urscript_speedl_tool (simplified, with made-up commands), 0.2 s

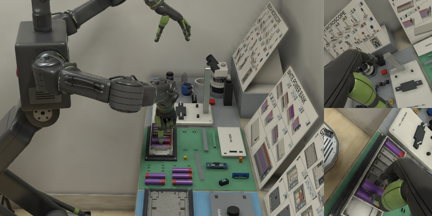R 2 921 1698, 0 96 -27, 2 27 96, 7, tips 15 31 124, 15 61 126, 7 45 63, -10 42 56, -22 42 51. L 42 626 1947, 0 100 0, -98 0 -17, 96, tips 15 12 123, 21 -106 124, 4 -106 125, -13 -107 122, -28 -104 102. Base. Camera 1743, 0 43 90, 100 -1 0

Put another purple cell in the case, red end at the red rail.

right: speedl(in_tool([0.000, -0.003, -0.016, 0.00, 0.00, 0.00]), a=5)
right: rq_move(226)
right: set_thumb([0.002, -0.009, 0.001])
right: set_index([0.000, 0.012, 0.001])
right: set_middle([0.000, 0.000, 0.000])
right: set_ring([0.000, 0.000, 0.000])
right: set_little([0.000, 0.000, 0.000])
left: speedl(in_tool([0.000, 0.000, 0.000, 0.00, 0.00, 0.00]), a=5)
left: rq_move(0)
left: set_thumb([0.000, 0.000, 0.000])
left: set_index([0.000, 0.000, 0.000])
left: set_middle([0.000, 0.000, 0.000])
left: set_ring([0.000, 0.000, 0.000])
left: set_little([0.000, 0.000, 0.000])
set_base([0.000, 0.000, 0.00])
